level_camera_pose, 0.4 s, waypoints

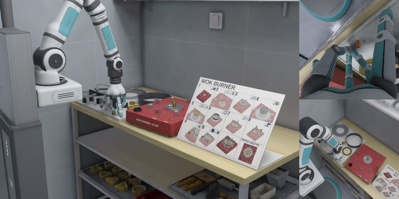R -181 586 1835, 0 100 0, 80 0 60, 6, tips 0 -11 146, 100 -32 140, 7 9 147, -7 9 146, -100 -32 140. Base. Camera 626, 0 28 96, 100 1 0
R455646709500600500580500560006t500500500i500500500m500500500r500500500l500500500 B500500500

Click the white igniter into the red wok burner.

R457629708500600500580500560000t500511494i499500500m494491494r506493495l501500500
